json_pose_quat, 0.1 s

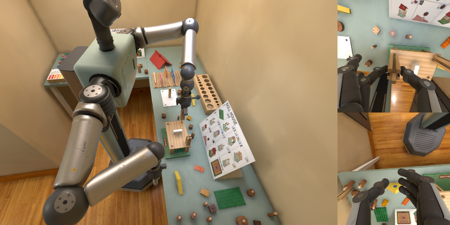R 297 -373 190, 0 0 -100, -25 97 0, 20, tips 0 -20 145, 23 18 146, 0 18 147, -23 18 146. L 423 34 234, 0 1 -100, 26 -96 -1, 19, tips 0 20 145, 23 -78 145, 0 -17 146, -23 -77 145. Base. Camera 375 -632 1035, -4 63 -78, 100 10 2
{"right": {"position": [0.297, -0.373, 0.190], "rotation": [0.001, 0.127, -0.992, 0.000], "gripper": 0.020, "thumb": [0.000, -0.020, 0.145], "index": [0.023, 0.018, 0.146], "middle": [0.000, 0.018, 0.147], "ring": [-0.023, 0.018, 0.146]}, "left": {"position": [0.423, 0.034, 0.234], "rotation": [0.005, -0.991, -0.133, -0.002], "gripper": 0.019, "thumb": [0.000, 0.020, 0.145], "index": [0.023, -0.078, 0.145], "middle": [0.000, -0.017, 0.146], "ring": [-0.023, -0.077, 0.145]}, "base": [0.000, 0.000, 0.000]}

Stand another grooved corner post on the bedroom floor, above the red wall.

{"right": {"gripper": 0.021, "thumb": [0.000, -0.020, 0.144], "ring": [-0.023, 0.017, 0.146]}, "left": {"position": [0.423, 0.034, 0.222], "rotation": [0.001, -0.991, -0.137, -0.002], "gripper": 0.004, "thumb": [0.000, 0.008, 0.141], "middle": [0.000, 0.001, 0.139], "ring": [-0.023, -0.078, 0.145]}}
